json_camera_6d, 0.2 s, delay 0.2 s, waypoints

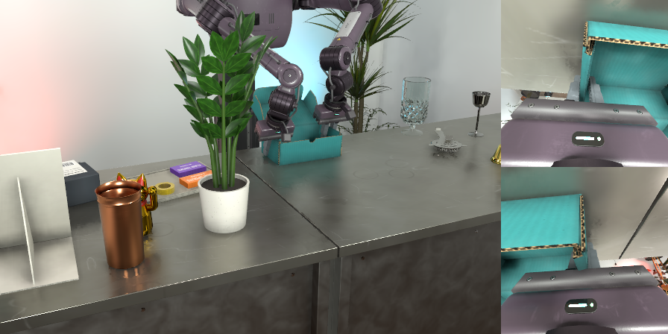R 58 -52 1770, -17 67 73, -93 14 -34, 9. L 250 -98 1832, -10 76 64, -93 16 -33, 16. Base. Camera 603, -1 -93 -36
{"right": {"position": [0.058, -0.052, 1.770], "rotation": [0.333, 0.730, -0.596, -0.928, 0.143, -0.344], "gripper": 0.009}, "left": {"position": [0.250, -0.098, 1.832], "rotation": [0.355, 0.625, -0.695, -0.930, 0.156, -0.334], "gripper": 0.016}, "base": [0.000, 0.000, 0.000]}

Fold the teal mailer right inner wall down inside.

{"right": {"position": [0.056, -0.044, 1.777], "rotation": [0.334, 0.757, -0.561, -0.925, 0.149, -0.350], "gripper": 0.008}, "left": {"position": [0.249, -0.087, 1.843], "rotation": [0.326, 0.737, -0.592, -0.931, 0.141, -0.337], "gripper": 0.009}, "base": [0.000, 0.000, 0.000]}
